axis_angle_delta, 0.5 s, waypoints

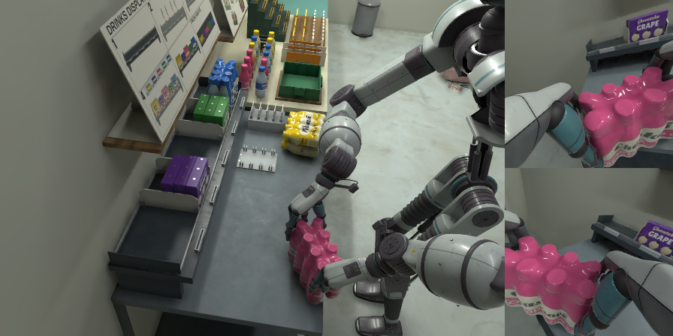R 465 262 94, -11 25 -96, 91 42 0, 64, tips 20 -1 154, 20 112 155, 8 55 82. L 387 436 93, 13 -23 -96, -90 -43 -2, 63, tips 18 2 154, 20 -107 157, 8 -55 79. Base. Camera 562 1095 1089, 8 -74 -67, -99 -15 5

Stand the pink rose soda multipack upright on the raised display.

right position: -0.9 1.8 1.8; rotation: -0.19 -0.01 0.98 0.4; gripper: 4.9; thumb: 0.3 3.8 -0.1; index: 0.5 -3.7 -0.2; middle: 0.0 0.1 -0.4
left position: 1.1 -1.9 1.7; rotation: -0.50 -0.49 -0.71 0.1; gripper: 4.8; thumb: 0.4 -3.5 0.2; index: 0.4 2.8 -0.1; middle: 0.0 0.1 0.1
base: 0.0 0.0 0.0
